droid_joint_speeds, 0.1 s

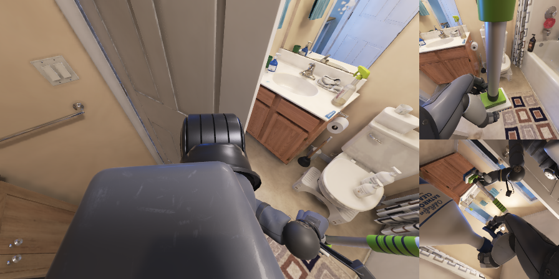R joints -21 53 3 130 -54 26 16, 450 -192 1134, 95 31 0, -31 95 0, 57, tips 16 11 124, 24 83 125, 8 83 125, -10 43 56, -22 42 51. L joints -3 12 -42 130 -30 -93 89, 411 79 958, 32 -32 -89, -71 -70 0, 48, tips 15 -15 124, 20 -78 125, 3 -77 125, -12 -77 122, -28 -89 109. Torso joints 815. Base. Head 86 52. Camera 57 75 1519, 4 62 -79, 100 -7 0

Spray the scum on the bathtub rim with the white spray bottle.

[0.01, 0.01, -0.01, 0.00, -0.01, -0.01, 0.01, 0.56, 0.000, 0.000, 0.000, 0.000, 0.000, 0.000, 0.000, 0.000, 0.000, 0.000, 0.000, 0.000, 0.000, 0.000, 0.000, 0.00, 0.00, 0.01, 0.00, 0.01, 0.00, 0.00, 0.65, 0.000, 0.000, 0.000, 0.000, 0.000, 0.000, 0.000, 0.000, 0.000, 0.000, 0.000, 0.000, 0.000, 0.000, 0.000, 0.000, -0.004, 0.000, 0.33, 0.00, 0.00]
